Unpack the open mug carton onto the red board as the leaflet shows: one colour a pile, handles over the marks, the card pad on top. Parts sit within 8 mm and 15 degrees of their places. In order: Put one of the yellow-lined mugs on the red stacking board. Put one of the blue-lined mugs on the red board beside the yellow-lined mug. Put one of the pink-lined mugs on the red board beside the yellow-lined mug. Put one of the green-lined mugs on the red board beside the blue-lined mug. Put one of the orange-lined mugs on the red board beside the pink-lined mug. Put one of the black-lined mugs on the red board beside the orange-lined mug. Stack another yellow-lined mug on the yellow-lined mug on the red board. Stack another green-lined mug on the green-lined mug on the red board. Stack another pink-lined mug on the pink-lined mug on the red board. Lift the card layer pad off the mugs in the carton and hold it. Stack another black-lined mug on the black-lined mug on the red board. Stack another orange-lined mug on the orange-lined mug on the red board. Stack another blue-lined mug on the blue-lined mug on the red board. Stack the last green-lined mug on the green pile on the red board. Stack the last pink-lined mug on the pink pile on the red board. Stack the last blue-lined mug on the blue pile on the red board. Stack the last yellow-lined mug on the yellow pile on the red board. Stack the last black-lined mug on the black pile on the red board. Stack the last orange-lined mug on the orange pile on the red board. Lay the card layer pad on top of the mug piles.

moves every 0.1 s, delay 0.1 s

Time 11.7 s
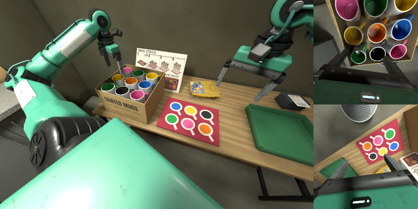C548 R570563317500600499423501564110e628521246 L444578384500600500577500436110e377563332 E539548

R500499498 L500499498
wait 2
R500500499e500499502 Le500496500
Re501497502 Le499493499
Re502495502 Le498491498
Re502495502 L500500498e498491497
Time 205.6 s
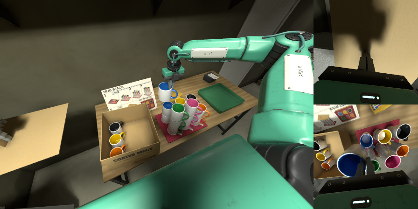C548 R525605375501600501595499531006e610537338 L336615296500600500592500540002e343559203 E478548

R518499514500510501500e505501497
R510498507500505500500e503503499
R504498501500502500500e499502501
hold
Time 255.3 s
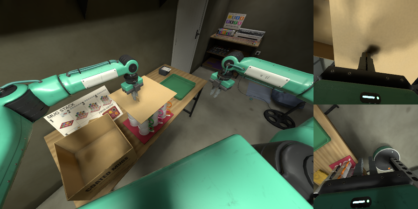C548 R589614366500600500550500414017e649559295 L470614363500600499567501574002e402559300 E478548

L508518514
L501518504
L498511499
hold
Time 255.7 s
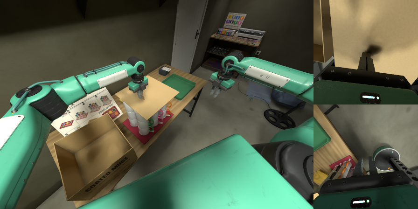C548 R588614366500600500550500414017e649559295 L474621371500600500567500574002e410563303 E478548

hold
hold
hold
hold
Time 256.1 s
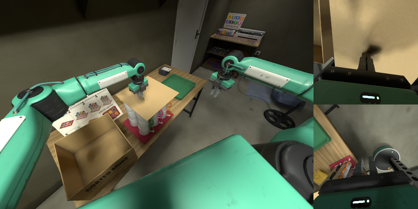C548 R589614366500600500550500414017e649559295 L474622371500600500567500574002e410564303 E478548

L496501500
L493504501500501499500
L494506500
L497505499500500500524
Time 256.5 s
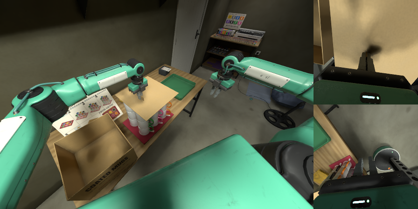C548 R589614366500600500550500414017e649559295 L473623371500600500568500574002e410565303 E478548

L499503499
hold
L500500498
hold
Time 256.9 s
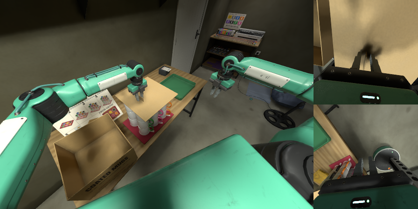C548 R589614366500600500550500414017e649559295 L473625372500600500568500574026e410566303 E478548

hold
L500489498499500500510
L500478498
L500469498e503483502
L500467497e502481501
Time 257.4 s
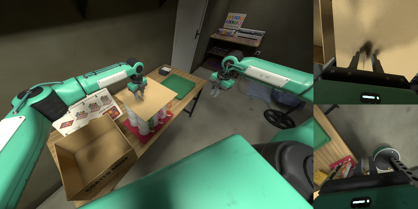C548 R589614366500600500550500414017e649559295 L473620372500600499567500574036e410564303 E478548

L503468495e502484500
L507474491e505488502
L512479488e505490501
L517483485e506491501
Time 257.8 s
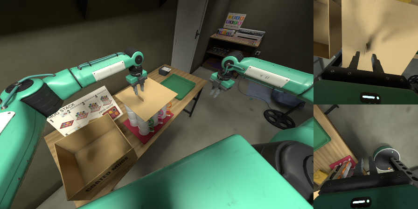C548 R589614366500600500550500414017e649559295 L474608370500600499567500574036e410557303 E478548

L522485480
L525487477
L522489479
L517492484
